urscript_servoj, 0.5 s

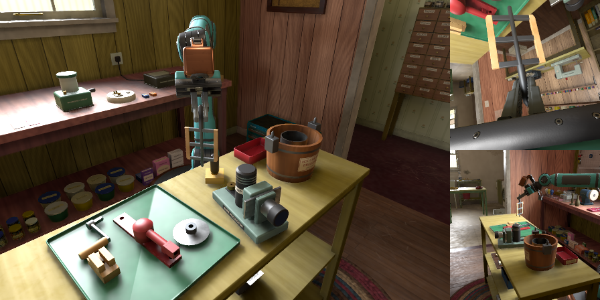R joints 59 -12 104 9 33 -12, 406 -541 311, 50 -66 -56, 80 61 0, 10. Camera 758 -1060 556, -43 77 -47, 87 49 1
servoj([1.0305, -0.2153, 1.8207, 0.1630, 0.5761, -0.2046])
rq_move(231)

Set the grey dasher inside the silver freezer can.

servoj([0.8510, -0.3336, 1.8403, 0.2776, 0.7015, -0.3439])
rq_move(255)
